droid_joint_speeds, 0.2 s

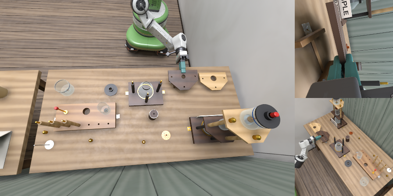R joints 26 42 -124 74 -50 -68 34, 850 240 791, 97 14 -17, 17 2 99, 10. Torso joints 475. Base. Camera 1303 -12 1541, -31 4 -95, -7 100 7

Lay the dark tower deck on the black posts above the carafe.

[0.34, 0.20, 0.02, 0.76, 0.10, -0.13, -0.53, 1.00, 0.000, 0.000, 0.000, 0.00]
